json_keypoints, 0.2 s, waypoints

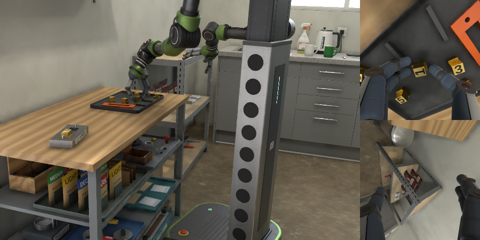R 370 -296 167, 75 -19 -64, 61 58 54, 126, tips 0 -75 146, 12 74 147, -12 74 147. L 484 63 33, 0 -1 -100, 45 89 0, 33, tips 0 26 145, 12 -25 147, -12 -24 147. Base. Camera -626 1486 450, 50 -82 -28, -85 -53 4
{"right": {"points": [280.1, -273.3, 242.9, 325.6, -338.8, 127.2, 414.3, -253.5, 206.0], "thumb": [0.0, -74.9, 145.6], "index": [11.5, 73.7, 146.7], "middle": [-11.5, 73.7, 146.7]}, "left": {"points": [484.3, 63.3, 153.4, 496.4, 86.3, 33.3, 472.3, 39.0, 33.5], "thumb": [0.0, 25.8, 145.4], "index": [11.5, -24.6, 146.6], "middle": [-11.5, -24.4, 146.9]}, "base": [0.0, 0.0, 0.000]}

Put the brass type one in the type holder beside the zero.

{"right": {"points": [280.0, -272.7, 243.1, 325.5, -338.3, 127.5, 414.1, -252.8, 206.3], "thumb": [0.0, -74.8, 145.6], "index": [11.5, 73.6, 146.7], "middle": [-11.5, 73.6, 146.8]}, "left": {"points": [485.5, 64.1, 153.3, 494.6, 81.8, 33.1, 474.9, 44.1, 33.6], "thumb": [0.0, 19.0, 145.4], "index": [11.5, -24.8, 146.6], "middle": [-11.5, -15.2, 144.5]}, "base": [0.7, 0.0, 0.000]}
